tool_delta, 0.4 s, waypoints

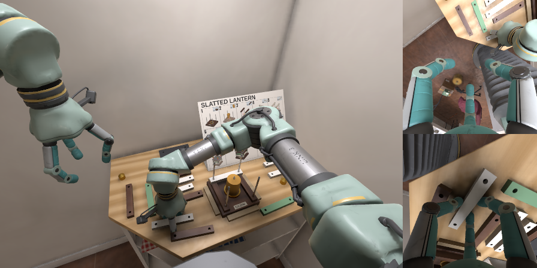R -95 588 294, 0 100 0, -23 0 97, 30, tips 0 -23 147, 20 12 147, -19 12 147. L -256 288 269, 0 100 0, 93 0 36, 63, tips 0 40 147, 35 -20 147, -34 -20 147. Base. Camera 603, 0 61 79, 100 0 0

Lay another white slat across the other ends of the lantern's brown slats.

R500500498500500500484t500508497i492495497m509494496 L500500500500500500501t500501500i500500500m500500500 B500500500
